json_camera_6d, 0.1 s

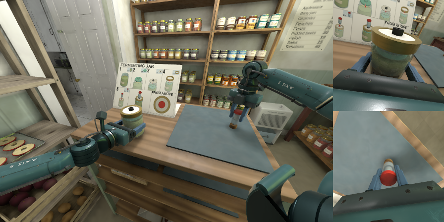R 326 27 517, -2 87 49, 56 41 -72, 34. L -145 54 497, 41 -31 86, 91 21 -36, 87. Base. Head -24 29. Camera 344, 0 -87 -49
{"right": {"position": [0.326, 0.027, 0.517], "rotation": [0.831, -0.257, 0.493, 0.556, 0.414, -0.721], "gripper": 0.034}, "left": {"position": [-0.145, 0.054, 0.497], "rotation": [0.068, -0.929, -0.364, 0.908, 0.209, -0.363], "gripper": 0.087}, "base": [0.000, 0.000, 0.000], "head": [-0.425, 0.510]}

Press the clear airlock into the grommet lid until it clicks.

{"right": {"position": [0.312, 0.003, 0.499], "rotation": [0.831, -0.258, 0.493, 0.556, 0.415, -0.720], "gripper": 0.024}, "left": {"position": [-0.145, 0.054, 0.498], "rotation": [0.075, -0.927, -0.367, 0.909, 0.215, -0.358], "gripper": 0.077}, "base": [0.000, 0.000, 0.000], "head": [-0.423, 0.510]}
